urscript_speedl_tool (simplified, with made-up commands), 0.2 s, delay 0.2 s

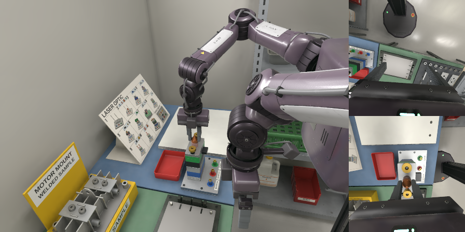R 23 594 723, 0 100 1, 97 0 -23, 24. L 108 480 350, 0 100 0, -12 0 -99, 110. Base. Camera 782, -5 56 83, 100 9 0

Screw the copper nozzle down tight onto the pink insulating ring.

right: speedl(in_tool([0.001, 0.002, 0.000, -0.01, -0.01, 1.96]), a=5)
right: rq_move(255)
left: speedl(in_tool([0.000, 0.000, 0.000, 0.00, 0.00, 0.00]), a=5)
left: rq_move(0)
set_base([0.000, 0.000, 0.00])
